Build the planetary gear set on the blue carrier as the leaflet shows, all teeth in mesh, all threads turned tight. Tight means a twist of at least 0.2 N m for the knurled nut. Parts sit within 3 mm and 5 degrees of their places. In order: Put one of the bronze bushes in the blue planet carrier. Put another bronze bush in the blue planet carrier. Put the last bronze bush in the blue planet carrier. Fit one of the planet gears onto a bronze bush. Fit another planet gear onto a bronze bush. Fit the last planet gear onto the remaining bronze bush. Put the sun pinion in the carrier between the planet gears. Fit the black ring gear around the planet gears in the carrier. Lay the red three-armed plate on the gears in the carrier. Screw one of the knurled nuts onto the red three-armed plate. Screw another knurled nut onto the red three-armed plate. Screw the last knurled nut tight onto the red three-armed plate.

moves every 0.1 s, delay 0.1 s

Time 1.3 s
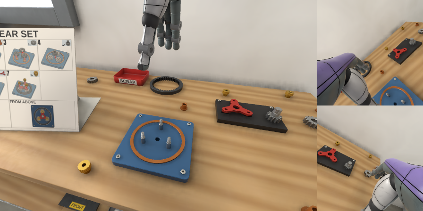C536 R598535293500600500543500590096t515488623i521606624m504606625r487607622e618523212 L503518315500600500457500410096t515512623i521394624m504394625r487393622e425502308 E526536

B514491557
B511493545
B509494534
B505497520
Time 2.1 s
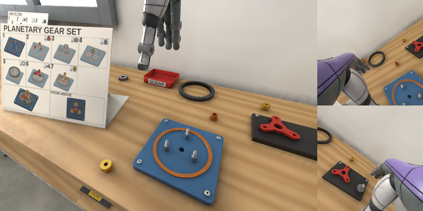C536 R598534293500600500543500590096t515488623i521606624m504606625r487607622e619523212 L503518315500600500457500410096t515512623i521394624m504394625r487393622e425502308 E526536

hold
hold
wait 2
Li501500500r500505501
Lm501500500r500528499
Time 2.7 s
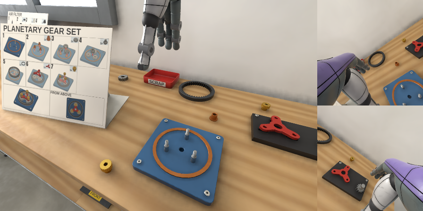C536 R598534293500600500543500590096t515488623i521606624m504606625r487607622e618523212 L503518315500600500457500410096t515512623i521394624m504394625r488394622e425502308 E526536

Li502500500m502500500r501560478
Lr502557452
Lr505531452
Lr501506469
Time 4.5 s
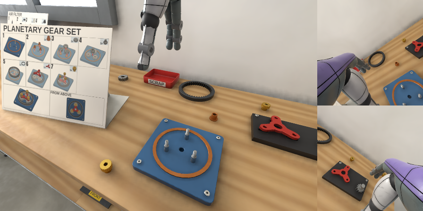C536 R597534293500600500543500590096t515488623i523606624m506606625r490541567e618523212 L503518315500600500457500410096t515512623i523394624m506394625r490460566e425502308 E526536

R492506499499499506500
R489508498498499508500
R484510498498498511500e502502496
R480511497498498514500e502501494
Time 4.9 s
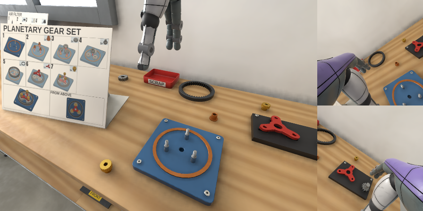C536 R593537292491600498542506591096t515488623i523606624m506606625r490541566e619524212 L503518315500600500457500410096t515512623i523394624m506394625r490460566e425502308 E526536

R477511496497498517500e501503495
R474511495496499520500e501505496
R470511493495500523500e501506495
R468509491494500525500e501504493
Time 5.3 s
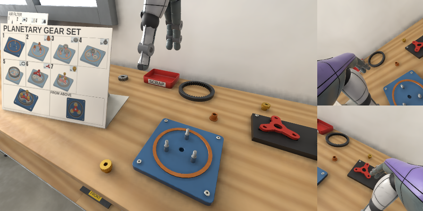C536 R582542290466594493536520591096t515488623i523606624m506606625r490541566e619526209 L503518315500600500457500410096t515512623i523394624m506394625r490460566e425502308 E526536

R465505489493501529500e501504491
R464500489491503532500e501506492
R464496488489504534500e501508492
R465490489487506536500e501506490
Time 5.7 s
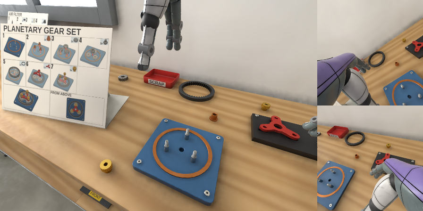C536 R565542285430570485525544586096t515488623i523606624m506606625r490541566e620528206 L503518315500600500457500410096t515512623i523394624m506394625r490460566e425502308 E526536

R468484490485508538500e501507488
R473477492483510540500e501508487
R479472496480511542500e501508487
R487469501478512543500e500507488
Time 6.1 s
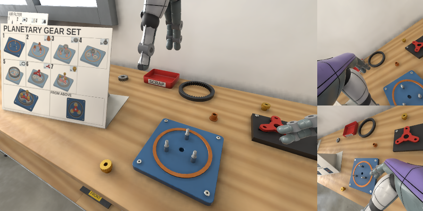C536 R552532281403518486502570571096t515488623i523606624m506606625r490541566e620531201 L503518314500600500457500410096t515512623i523394624m506394625r490460566e425502308 E526536

R497467506476514544500e499506488
R507467511473515545500e499506486
R517470517471516545500e499506487
R527473523469517547500e499505486
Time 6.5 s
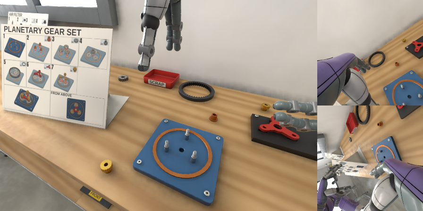C536 R552517286411455511464582545096t515488623i523606624m506606625r490541566e620534196 L503519315500600500457500410096t515512623i523394624m506394625r490460566e425502308 E526536

R537477527468518547500e499503485
R546482529468518547500e499502485
R552489529468519547500e498501487
R556497528468520547500e498500487
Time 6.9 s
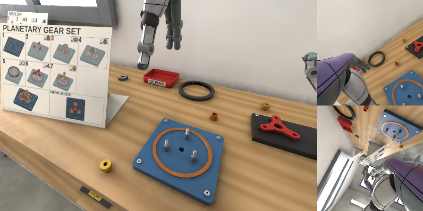C536 R570506299463427557423559526096t515488623i523606624m506606625r490541566e619534190 L503518314500600500457500410096t515512623i523394624m506394625r490460566e425502308 E526536

R556504523467521545500
R554512516467520544500
R546518508468518543500
R536524500468516540500
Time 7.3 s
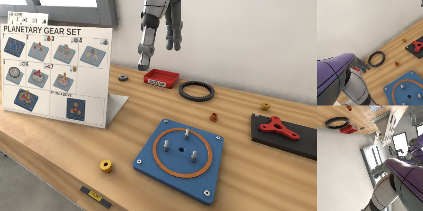C536 R595511309525460588407515533096t515488623i523606624m506606625r490541566e618534185 L503518315500600500457500410096t515512623i523394624m506394625r490460566e425502308 E526536

R525528492468514537500
R514531485468512535500
R503533479469509533500
R494533473470508531500
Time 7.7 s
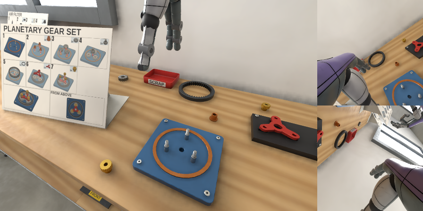C536 R605525305548522585415486551096t515488623i523606624m506606625r490541566e617531181 L503518315500600500457500410096t515512623i523394624m506394625r490460566e425502308 E526536

R487531469470506528500
R482527466471504525500
R479523463473503522500
R477520461473502520500
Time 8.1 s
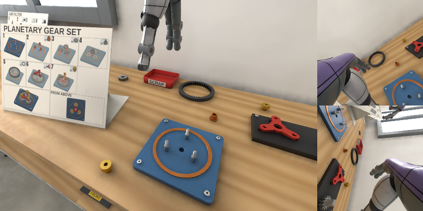C536 R599540290535571561427480566096t515488623i523606624m506606625r490541566e616530177 L503518315500600500457500410096t515512623i523394624m506394625r490460566e425502308 E526536

R476515460474500518500
R477511461476499515500
R479508463479499512500
R481505466481499510500
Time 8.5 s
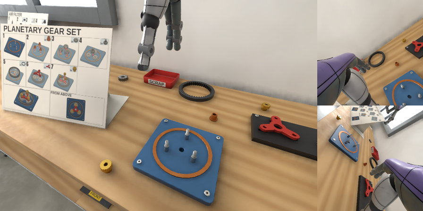C536 R588547272515594531432488572096t515488623i523606624m506606625r490541566e615529174 L503518315500600500457500410096t515512623i523394624m506394625r490460566e425502308 E526536

R483503469483498509500
R487502474486498507500
R490501478488498505500
R492500482491499504500
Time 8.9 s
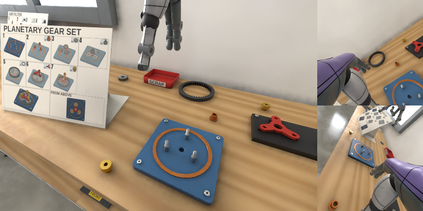C536 R581548258504600509431496573096t515488623i523606624m506606625r490541566e615529173 L503518315500600500457500410096t515512623i523394624m506394625r490460566e425502308 E526536

R494499488493499503500
R497500493
hold
hold
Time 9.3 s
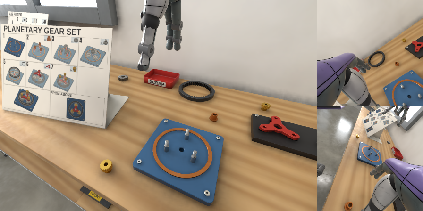C536 R579548253500600500431500572096t515488623i523606624m506606625r490541566e614529172 L503518315500600500457500410096t515512623i523394624m506394625r490460566e425502308 E526536

hold
R500506500t500505501i500492501m500495500 Lt500495501i500508501m500505500
R500513500499500500500t500510501i500486501m500489500 L500500500500501500500t500490501i500514501m500511500
R500523500t500511501i500486500m500488500 Lt500489501i501514500m500512500
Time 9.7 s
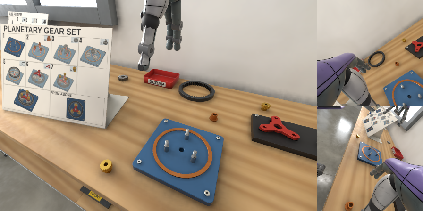C536 R579550253500600500431500572095t515491624i523600625m506603625r490541566e614529171 L503518315500600500457500410096t515509624i523400625m506397625r490460566e425502308 E526536

R500531500t500513500i501489500m500488500 Lt500487500i501511500m500512500
R500534500t500512500i501488500m500488500 Lt500488500i500512500m500512500
R500532499t500512500i500487500m500488500 Lt500488500i500513500m500512500
R500527499t500513500i500488500m500488500 Lt500487500i500512500m500512500
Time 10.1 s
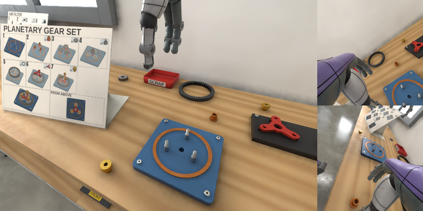C536 R579563253500600499431501572063t515507624i524583625m506587625r490541566e612529167 L503518315500600500456500410063t515493624i524417625m506413625r490460566e425502308 E526536

R500518500t500511500i500488500m500488500 Lt500489500i500512500m500512500
R500509500t500510500i500495500m500488500 Lt500490500i500505500m500512500
R500503500500500501500t500509500i500495500m500495500 Lt500491500i500505500m500505500
Rt500503500i500498500m500495500 Lt500497500i500502500m500505500
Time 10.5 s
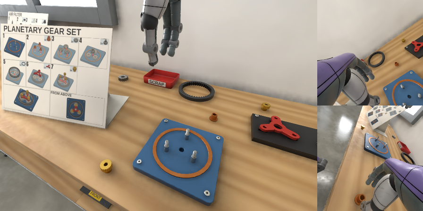C536 R579569253500600500430500572035t515521624i524570625m506571625r490541566e612529166 L503518315500600500456500410036t515479624i524430625m506429625r490460566e425502308 E526536

R500500500500500500500t500503500 Lt500497500
R500500500t500503499i500498499m500497499r500500499 Lt500497499i500502499m500503499
R500505500t500501500i500499500m500499500 Lt500499500i500501500m500501500
R501511500t500501500 Lt500499500i500499500
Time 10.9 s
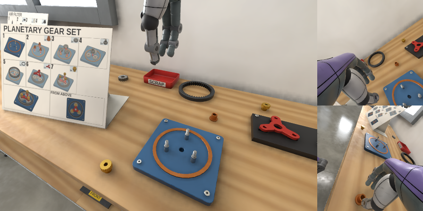C536 R579570253500600500430500572027t515525624i524567625m506568625r490541566e612529166 L503518315500600500456500410027t515475624i524433625m506432625r490460566e425502308 E526536

R502516500i500501500 Li500499500
R503517500
R502515500
R501512500t500502500i500498500m501497500
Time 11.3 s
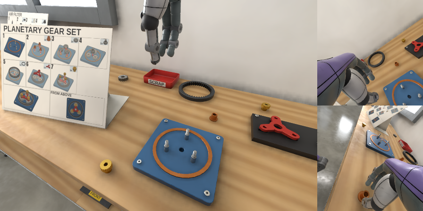C536 R580576253500600499430500572028t515525624i524568625m506568625r490541566e612529166 L503518315500600500456500410028t515475624i524432625m506432625r490460566e425502308 E526536

R500508500t500505500i500497500m501495500
R500505500i500496500m500495500
Rt500504500i500496500m500494500
Rt500504500i500496500m500495500
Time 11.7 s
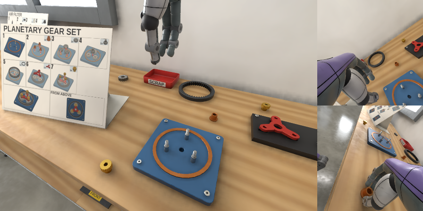C536 R580579253500600499430500572019t515530624i524565625m506563626r490541566e612530166 L503518315500600500456500410028t515475624i524432625m506432625r490460566e425502308 E526536

Rt500504500i500496500m500494500
Rt500499500i500496500m500497500
Ri500496501m500500499
Ri500496500
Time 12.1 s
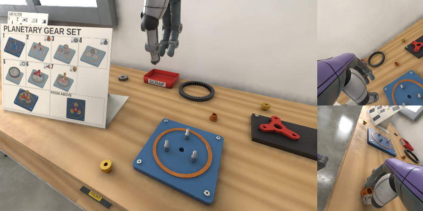C536 R580579253500600500430500572014t515530625i524560625m507559626r490541566e612530166 L503518315500600500456500410028t515475624i524432625m506432625r490460566e425502308 E526536

Ri500494500
Rt500505499i499498499m500498500
Rt501510498i499497499m499495499r500500498
R500499500t501509498m500496499r500500497
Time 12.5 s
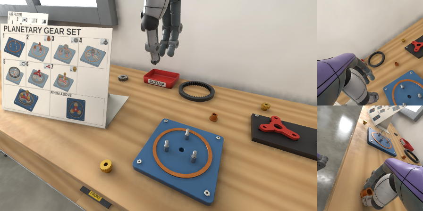C536 R580579253500600499430500572013t515530624i524558626m507558625r490541565e612530166 L503518315500600500456500410028t515475624i524432625m506432625r490460566e425502308 E526536

R500497500t501508498i499496499r500500497
R500491500t501509498i499495498m500496498r500500497
R499483500t501510497i499494498m499495498r500500497
R496471503500501500500r500500497
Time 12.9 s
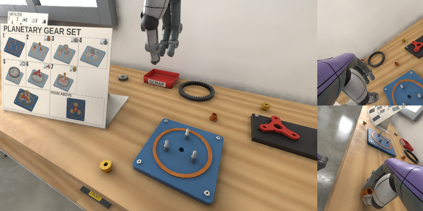C536 R580577253500600500430500572011t515531624i524558626m506558625r490541561e612529166 L503518315500600500456500410028t515475624i524432625m506432625r490460566e425502308 E526536

R491463507500502500500r500500497
R480466515500502500500r500501497
R469474524500503500500
R461485530500504500500
